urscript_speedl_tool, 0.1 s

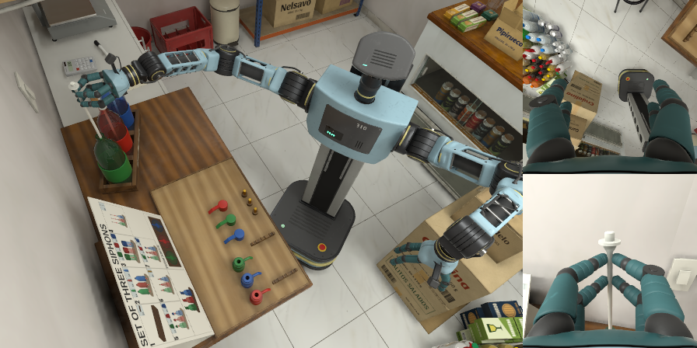R -459 730 706, -78 0 -63, -63 0 78, 3, tips 19 -9 131, 19 9 131, -19 9 131, -19 -9 131. L 478 875 282, 0 100 0, -87 0 50, 112, tips 19 66 131, 19 -66 131, -19 -66 131, -19 66 131. Base. Camera 1165, 5 84 54, 100 -7 0

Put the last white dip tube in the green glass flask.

speedl(in_tool([0.000, 0.000, 0.000, 0.00, 0.00, 0.00]), a=5) # right
rq_move(255) # right
set_thumb([0.000, 0.000, 0.000]) # right
set_index([0.000, 0.000, 0.000]) # right
set_middle([0.000, 0.000, 0.000]) # right
set_ring([0.000, 0.000, 0.000]) # right
speedl(in_tool([0.000, 0.000, 0.000, 0.00, 0.00, 0.00]), a=5) # left
rq_move(0) # left
set_thumb([0.000, 0.000, 0.000]) # left
set_index([0.000, 0.000, 0.000]) # left
set_middle([0.000, 0.000, 0.000]) # left
set_ring([0.000, 0.000, 0.000]) # left
set_base([0.000, 0.000, 0.00])
